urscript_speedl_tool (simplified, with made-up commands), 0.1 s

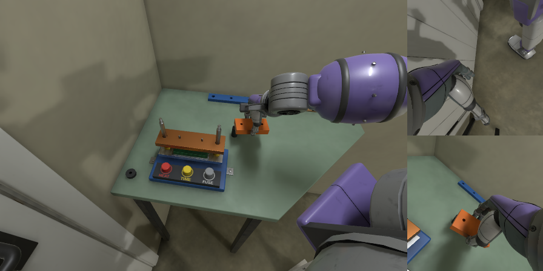R 149 422 400, -1 100 0, 0 0 100, 45, tips 15 17 124, 24 77 126, 7 77 125, -10 43 56. L -197 904 -370, 22 76 -60, 52 -62 -59, 96, tips 15 12 123, 21 -106 124, 4 -106 125, -13 -107 122. Base. Head -36 50. Camera 1307, 0 77 64, 100 0 0

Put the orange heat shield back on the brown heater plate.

right: speedl(in_tool([0.201, 0.027, -0.106, -0.01, 0.00, 0.12]), a=5)
right: rq_move(175)
right: set_thumb([0.000, 0.000, 0.000])
right: set_index([0.000, 0.000, 0.000])
right: set_middle([0.000, 0.000, 0.000])
right: set_ring([0.000, 0.000, 0.000])
left: speedl(in_tool([0.000, 0.000, 0.000, 0.00, 0.00, 0.00]), a=5)
left: rq_move(0)
left: set_thumb([0.000, 0.000, 0.000])
left: set_index([0.000, 0.000, 0.000])
left: set_middle([0.000, 0.000, 0.000])
left: set_ring([0.000, 0.000, 0.000])
set_base([0.000, 0.000, 0.00])
set_head([0.00, 0.00])
